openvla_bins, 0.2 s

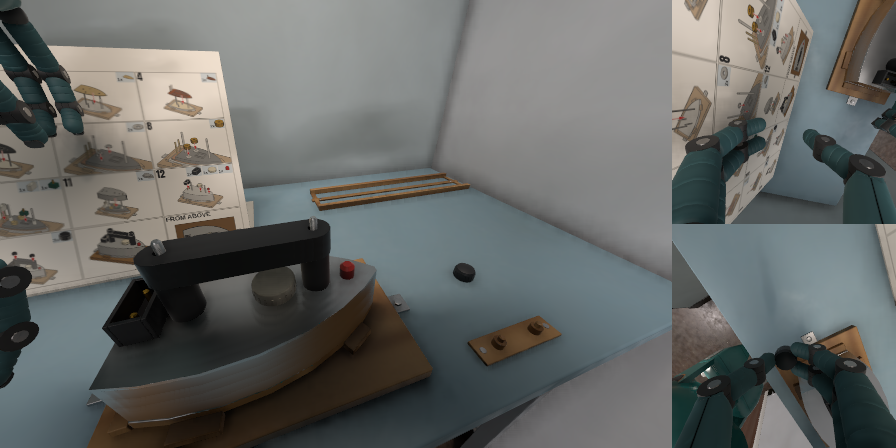R -209 87 111, -1 85 52, 13 -51 85, 15, tips 0 -17 145, 12 15 146, -12 15 146. L -291 -100 222, 0 85 53, 49 47 -74, 40, tips 0 30 146, 12 -27 146, -12 -28 147. Base. Head -8 32. Camera 225, 0 -85 -53

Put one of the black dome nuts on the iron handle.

140 111 130 129 91 105 1 128 128 128 128 128 128 128 128 128 128 128 128 128 128 128 82 128 128 128 128 128 128 128 128 128 128 128 128 128 128
